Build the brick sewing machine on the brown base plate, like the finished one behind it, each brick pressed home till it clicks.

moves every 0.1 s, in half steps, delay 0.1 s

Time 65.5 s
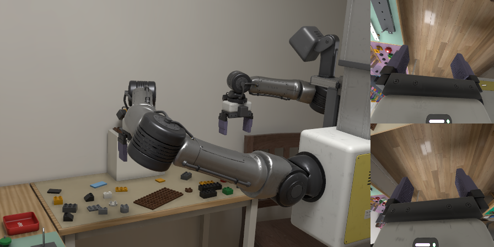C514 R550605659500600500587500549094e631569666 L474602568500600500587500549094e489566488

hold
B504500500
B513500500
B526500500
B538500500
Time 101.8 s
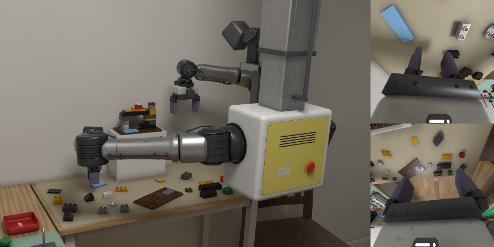C514 R504605729500600500585500553094e585570740 L415667681500600500526500404044e433609602

L362502493501536502500
L377504493501534502500
L405510495499528502500
L434514497499520502500
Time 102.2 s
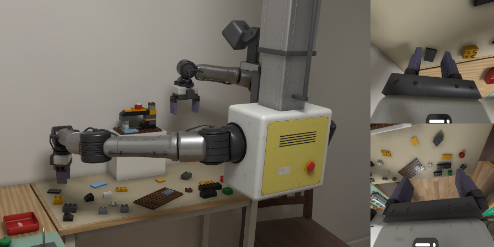C514 R504605729500600500585500553094e585570740 L387667679501600500502500400044e434609612

L467514502501512502500
L490512501
L501508502
hold
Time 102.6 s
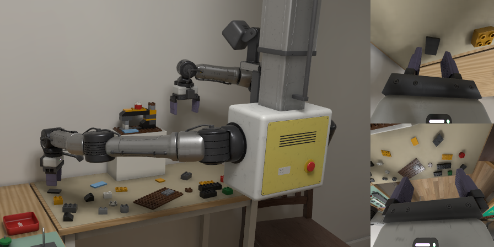C514 R504605729500600500585500553094e585570740 L381670679500600500495500400044e436611619

hold
hold
hold
L501512502499496498500
L499524502499494498500
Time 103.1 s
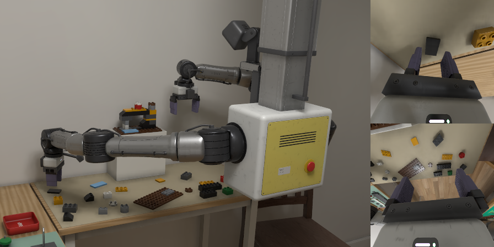C514 R504605729500600500585500553094e585570740 L381670679500600500495500400044e436611619

L501534502
L501534502500498500500
L500528500
L500518500
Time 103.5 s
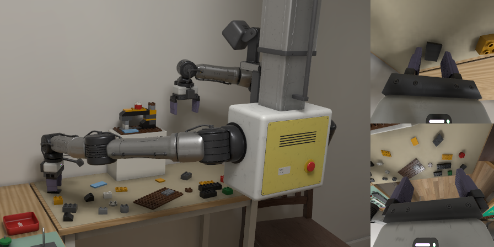C514 R504605729500600500585500553094e585570740 L381676679501600500498500400044e437614622

L500508500
hold
hold
L500500500500500500460
L500500500500500500460
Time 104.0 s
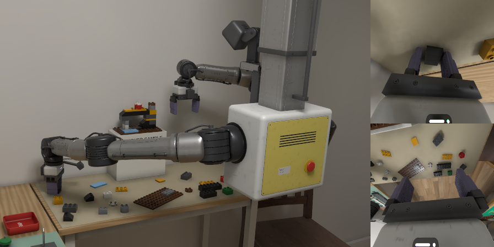C514 R504605729500600500585500553094e585570740 L381678680501600500498500400044e437616623

L500500500500500500460
hold
L500500500500500500465
hold
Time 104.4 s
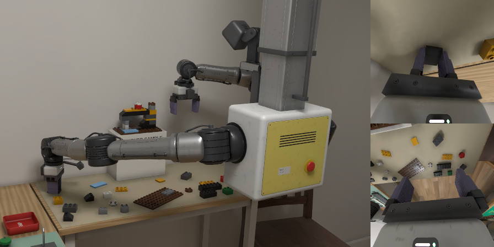C514 R504605729500600500585500553094e585570740 L381678680501600500498500400031e437616623

hold
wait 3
L514480498500494500500
L533458498500488500500e486468452
L562448498500480500500
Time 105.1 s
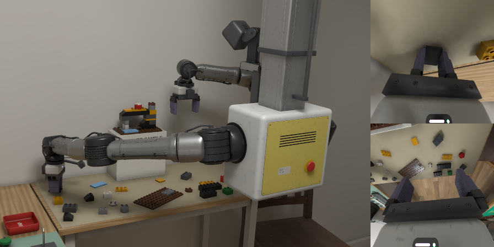C514 R504605730500600500585500553094e585570740 L383676679500600500501500400031e436615621

L591456498500474500500
L620474497499468498500
L639490496499464498500
L647498495499462498500
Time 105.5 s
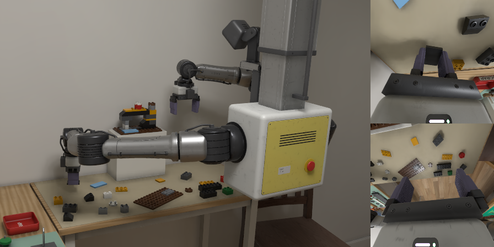C514 R504605729500600500585500553094e585569740 L403668679500600500521500402031e433609606

L649500495499462498500e499492463
L647502495499464498500
L648502497499464498500
L648502497499462498500
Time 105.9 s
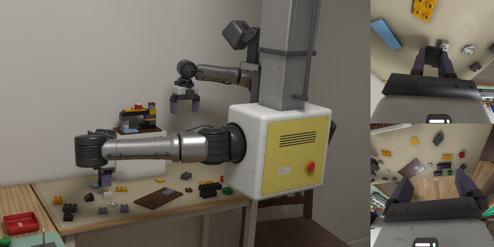C514 R504605729500600500585500553094e585570740 L434668678499600500546500411031e433608597

L649500497501462498500
L648500497499464498500
L643502497499464498500e502510549
L625508498499466498500
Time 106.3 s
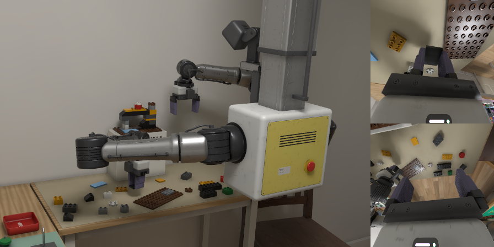C514 R504605729500600500585500553094e585570740 L465668677500600500568500427031e433610600

L602514499499468498500
L570524498499478498500
L539530499500488500500
L515528500
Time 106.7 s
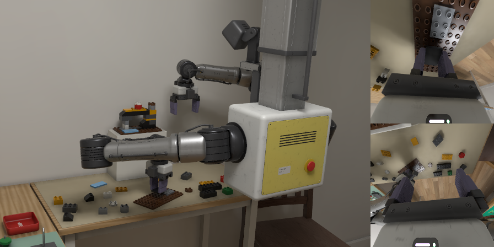C514 R504605729500600500585500553094e585569740 L483671676500600500581500441031e434614610

L504522501
L501512502
hold
hold
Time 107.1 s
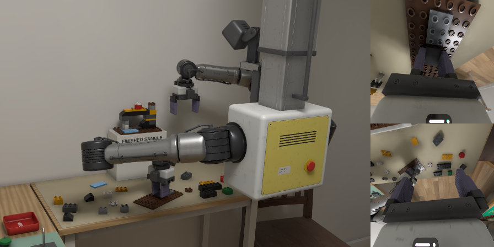C514 R504605729500600500585500553094e585569740 L484675676500600500581500442031e435617612

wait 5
L501500502
L503500503
L503502503
L501504502
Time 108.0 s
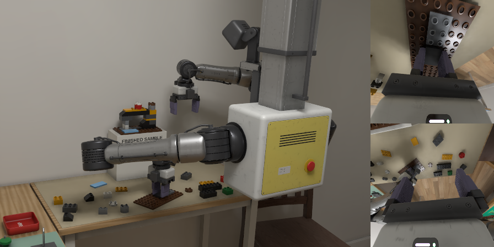C514 R504605729500600500585500553094e585569740 L485675677500600500581500442031e435617612

L500504500
L500506500
L500514500
L500520500
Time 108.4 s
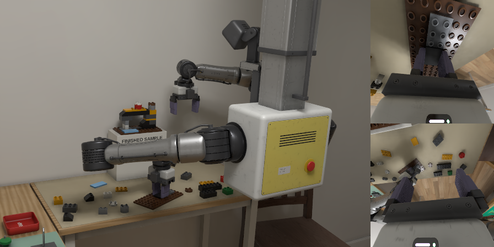C514 R504605729500600500585500553094e585569740 L485676677500600500581500442031e435617613

L500520500
hold
L500510500
L500502500
L500500500
